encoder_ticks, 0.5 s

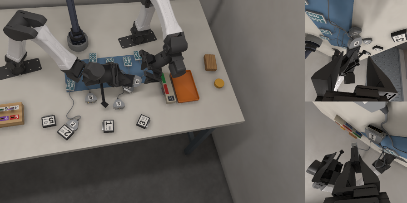R joints 48 19 125 -33 48 -60, 331 132 892, -4 97 -26, -69 -21 -69, 16. L joints 2 10 95 84 47 -101, 347 204 935, -14 -68 -72, 98 -18 -3, 69. Camera 887 -165 1984, -35 30 -89, 39 91 15
2596,2265,3468,1667,2591,1371,16,2074,2163,3124,3009,2582,899,69

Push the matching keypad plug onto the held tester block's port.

2604,2263,3377,1768,2658,1963,6,2071,2164,3118,3014,2582,900,69
